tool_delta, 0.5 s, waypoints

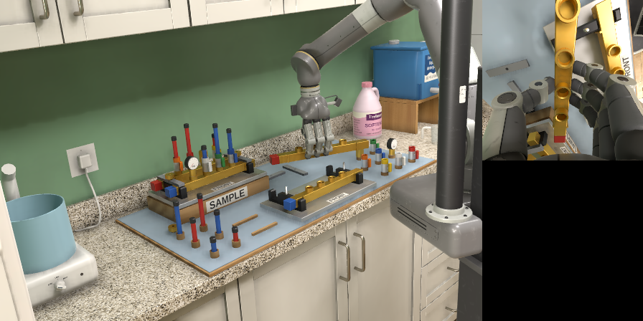R 190 490 1547, 3 100 1, 25 1 -97, 20, tips 0 -22 175, 30 21 178, 0 21 178, -30 21 177. Camera 1502, -3 31 95, 100 9 0

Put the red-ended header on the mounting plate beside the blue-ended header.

R428567516502501450486t500529485i500483494m500483494r500484494
